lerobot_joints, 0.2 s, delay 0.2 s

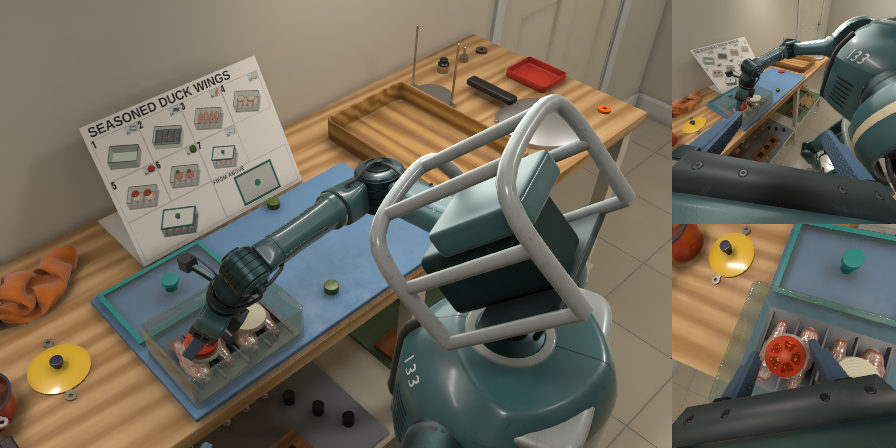R joints 78 30 -85 102 -126 79 66, 533 -74 941, 47 7 -88, 13 -99 0, 67. L joints -12 59 59 137 -38 85 -43, 236 238 1191, 19 -90 -39, -97 -10 -24, 110. Torso joints 404. Base. Camera -9 576 1921, 30 -68 -66, -91 -41 0
{"right_j1.pos": 77.9, "right_j2.pos": 29.9, "right_j3.pos": -85.2, "right_j4.pos": 102.1, "right_j5.pos": -126.0, "right_j6.pos": 78.8, "right_j7.pos": 66.5, "right_grip.pos": 61, "left_j1.pos": -12.5, "left_j2.pos": 58.9, "left_j3.pos": 58.9, "left_j4.pos": 136.6, "left_j5.pos": -38.3, "left_j6.pos": 85.1, "left_j7.pos": -42.5, "left_grip.pos": 100, "t1.pos": 404.3, "forward.pos": 0.0, "left.pos": 0.0, "turn_left.pos": 0.0}

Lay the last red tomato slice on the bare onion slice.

{"right_j1.pos": 82.3, "right_j2.pos": 37.6, "right_j3.pos": -82.0, "right_j4.pos": 108.4, "right_j5.pos": -120.1, "right_j6.pos": 83.1, "right_j7.pos": 65.9, "right_grip.pos": 71, "left_j1.pos": -12.6, "left_j2.pos": 58.7, "left_j3.pos": 58.9, "left_j4.pos": 136.8, "left_j5.pos": -38.4, "left_j6.pos": 85.1, "left_j7.pos": -42.6, "left_grip.pos": 100, "t1.pos": 405.5, "forward.pos": -0.1, "left.pos": -0.1, "turn_left.pos": 0.0}
